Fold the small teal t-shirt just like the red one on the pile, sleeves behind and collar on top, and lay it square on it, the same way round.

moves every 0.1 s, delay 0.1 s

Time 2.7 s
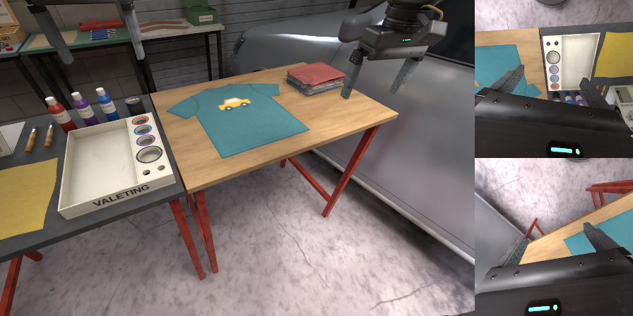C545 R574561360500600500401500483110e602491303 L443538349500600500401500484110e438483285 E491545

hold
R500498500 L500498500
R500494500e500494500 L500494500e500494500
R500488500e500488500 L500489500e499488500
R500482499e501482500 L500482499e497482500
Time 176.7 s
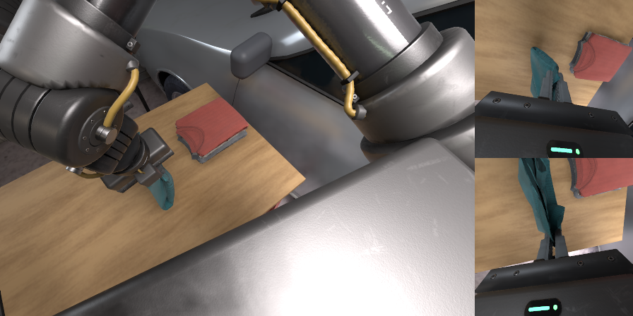C560 R458606302499597526576484563007e495506320 L435606327510599513575484564008e383521280 E475560

R508480519503500496500 L509479519504501496500
R511481523503501496500 L511481523504501496500
R512482525503501496500 L513482525503501496500
R514484526504501496500e515484500 L514484527503500496500
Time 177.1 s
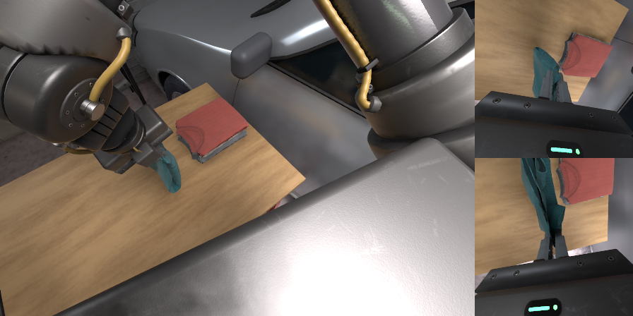C560 R460598309504595530575477562007e499499319 L438598334515597518575477562008e385518280 E475560

R515485526504500496500e515479494 L515485527503500496500
R513487523503500496500e513481494 L513488523503500497500
R510491517502500497500e510489498 L510491518503501497500
R505496510e505496501 L505495510
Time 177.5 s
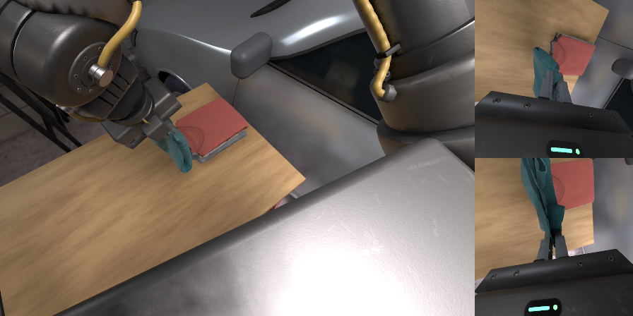C560 R466593319509594534574471561007e505492318 L444593344520596521574471561008e390517283 E475560

R502499504 L502499504
hold
hold
hold
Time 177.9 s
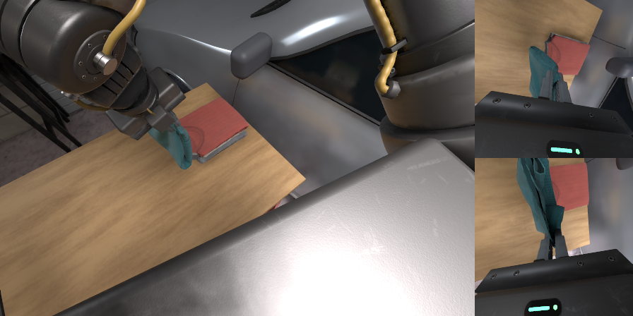C560 R467592321510593535574469560007e506491318 L445592347522595522574469560008e391517284 E475560

hold
hold
hold
hold
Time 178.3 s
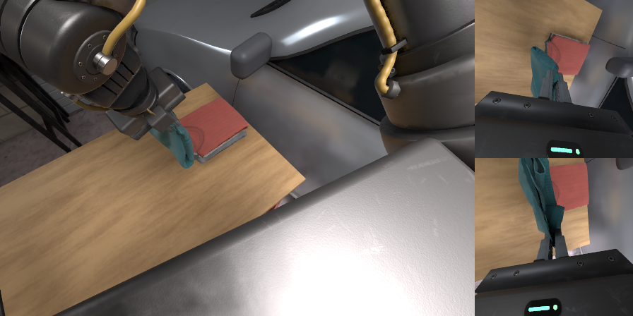C560 R467592321510593535574469560007e506491318 L445592347522595522574469560008e391517284 E475560

hold
hold
hold
hold
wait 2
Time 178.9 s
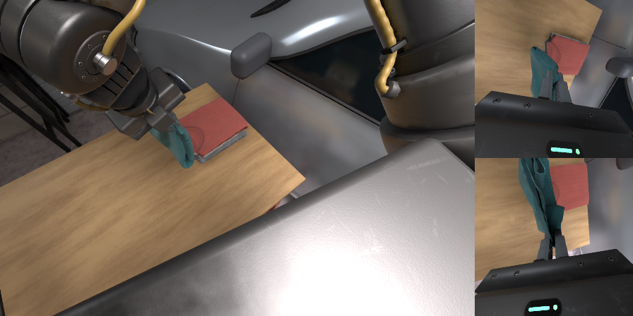C560 R467592321510593535574469560007e506491318 L445592347522595522574469560008e391517284 E475560

hold
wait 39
R503500505501500499500 L503500505501500499500
R506499511502500498500 L506500512502500498500
R511499519503500496500 L511499520503500497500
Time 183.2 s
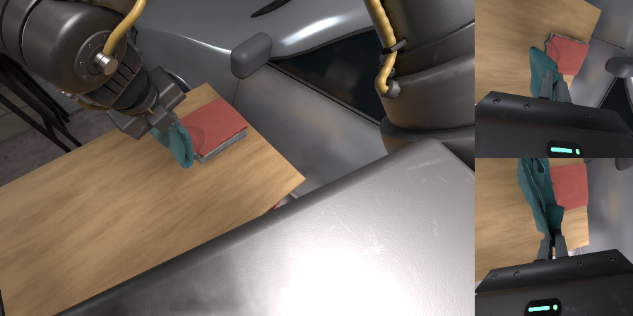C560 R468592322511593536574468560007e506491318 L446592348523595523574468560008e391517284 E475560

R514499524504501495500 L514499524503500496500
R516500527504501495500 L516499527504500495500
R517499526504500495500 L516499527505500494500
R517499525504500495500 L517499526505500495500
